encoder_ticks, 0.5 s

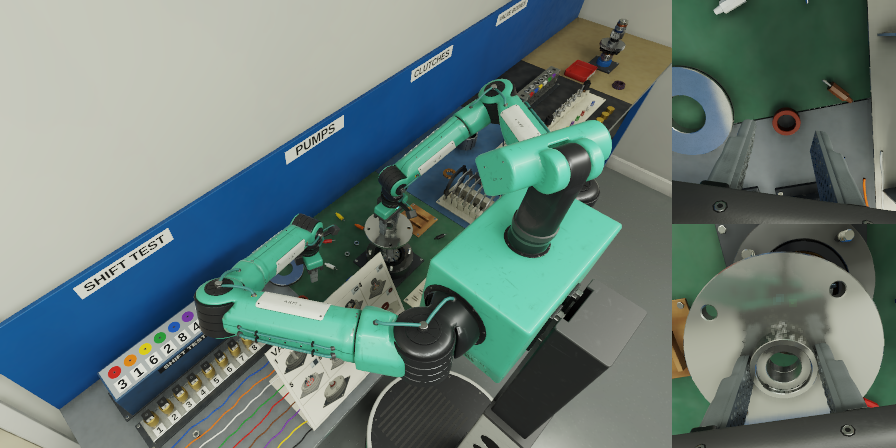R joints 89 38 -118 111 -102 64 -106, 499 -169 147, 0 0 -100, -4 100 0, 50. L joints 83 33 -109 101 -101 69 -38, 546 133 140, 0 0 -100, -94 34 0, 45. Torso joints 838. Base. Camera -68 572 1273, 47 -42 -77, -69 -73 -2
3063,2483,706,3315,885,2777,841,50,2991,2424,806,3202,894,2830,1611,45,838,0,0,2048

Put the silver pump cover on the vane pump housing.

3042,2451,689,3357,836,2768,932,40,2992,2425,806,3203,893,2831,1612,45,837,0,0,2048
